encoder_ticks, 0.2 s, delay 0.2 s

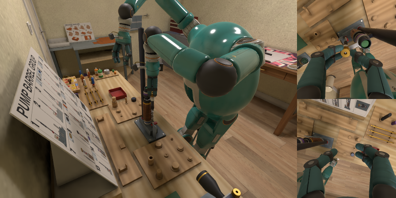R joints 143 53 -124 100 -52 52 -72, 498 -94 334, 22 15 -96, 57 -82 0, 45, tips 0 -32 145, 12 30 147, -12 30 147. L joints 89 60 -58 119 -83 98 -26, 388 139 262, 1 -1 -100, -26 -97 0, 15, tips 0 16 144, 12 -15 146, -12 -17 146. Torso joints 474. Base. Camera 542 733 617, -19 -82 -54, -97 23 -1
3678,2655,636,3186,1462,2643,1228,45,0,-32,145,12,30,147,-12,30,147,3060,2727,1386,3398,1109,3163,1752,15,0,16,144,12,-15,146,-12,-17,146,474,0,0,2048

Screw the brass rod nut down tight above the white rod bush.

3677,2654,636,3185,1462,2643,1228,45,0,-32,145,12,31,147,-12,31,147,3053,2728,1392,3400,1108,3167,1390,0,0,-8,132,12,3,138,-12,1,138,475,0,0,2048
